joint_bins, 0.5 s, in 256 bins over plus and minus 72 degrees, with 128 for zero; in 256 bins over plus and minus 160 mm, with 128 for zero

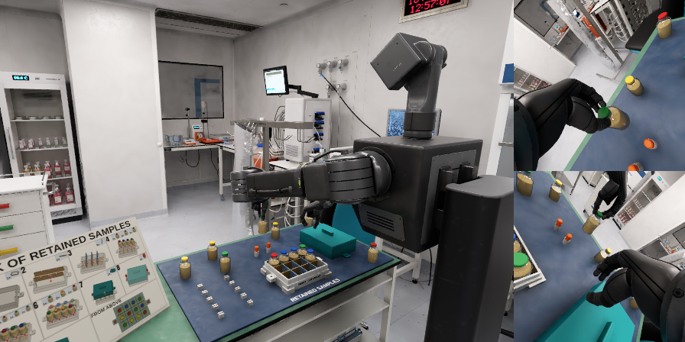R joints 73 46 -100 109 35 -50 62, 522 -116 1026, 3 1 -100, 92 39 3, 30, tips 12 18 105, 20 60 105, 6 60 106, -8 34 55, -18 32 50. L joints 76 19 -93 68 56 -47 40, 656 37 1051, 1 1 -100, -93 37 -1, 18, tips 13 -24 105, 20 -55 105, 5 -54 106, -8 -34 52, -18 -34 47. Torso joints 906. Base. Camera -328 695 1515, 82 -53 -22, -54 -84 1

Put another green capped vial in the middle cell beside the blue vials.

129 124 132 95 135 133 130 93 128 128 128 128 128 128 128 128 128 128 128 128 128 128 128 126 149 126 180 113 119 142 10 128 128 128 128 128 128 128 128 128 128 128 128 128 128 128 129 128 128 128
